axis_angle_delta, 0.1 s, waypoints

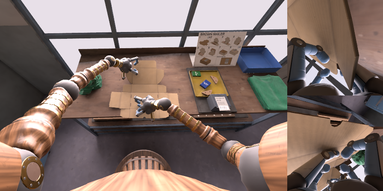R 555 19 7, 36 58 -74, 38 63 68, 7, tips 0 8 173, 34 0 132, 0 34 132, -35 0 132. L 909 46 64, 38 -64 -67, -34 58 -74, 15, tips 0 0 179, 34 0 132, 0 -34 132, -34 0 132. Base. Head -2 59. Camera 103 -1 909, 52 -2 -86, -3 -100 0

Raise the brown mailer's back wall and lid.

right position: -0.1 -0.4 -1.5; rotation: 0.05 0.25 -0.97 0.4; gripper: 5.0; thumb: 0.0 -4.4 1.8; index: 0.0 0.1 0.0; middle: 0.0 0.0 0.0; ring: 0.0 0.0 0.0
left position: 0.1 -0.7 4.6; rotation: 0.18 0.10 -0.98 5.6; gripper: 1.4; thumb: 0.0 0.0 0.0; index: 0.0 0.1 0.1; middle: 0.0 0.0 0.0; ring: 0.0 0.0 0.0
base: 0.0 0.0 -0.1
